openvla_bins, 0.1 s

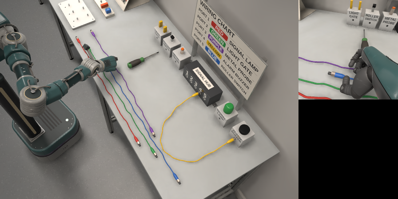R -227 -193 1579, -21 4 98, 91 -35 21, 13, tips 18 27 107, 17 67 108, 6 43 74, -10 40 66, -21 39 59. Base. Camera 1300, 0 -52 -86

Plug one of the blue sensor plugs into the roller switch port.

126 128 139 128 125 123 35 128 128 128 128 128 128 128 128 128 128 128 128 128 128 128 128 128 128
